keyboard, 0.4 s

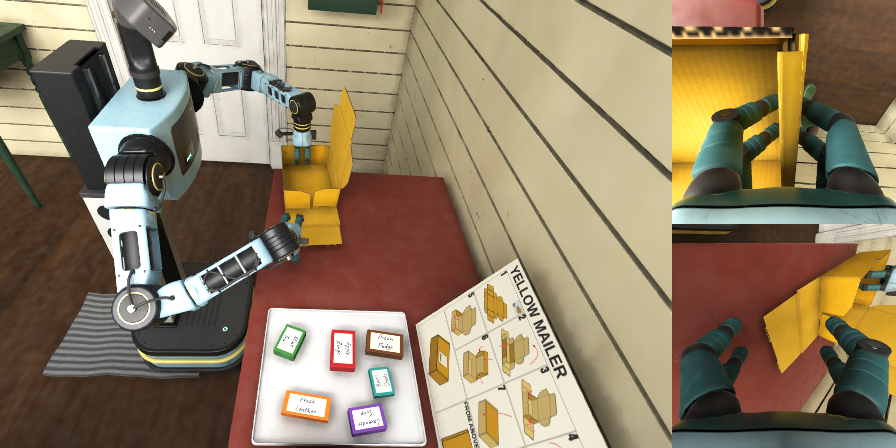R -62 750 712, 6 69 72, 6 -73 69, 86, tips 18 -52 131, 19 51 131, -19 51 131, -19 -51 131. L -64 796 1143, 0 100 2, -13 -2 99, 3, tips 19 10 129, 19 -9 129, -19 -9 129, -19 11 129. Base. Camera 1594, 5 69 72, 100 -8 0

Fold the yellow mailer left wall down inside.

L> x3 thumb -1 1 1 B -10 16 -6.0
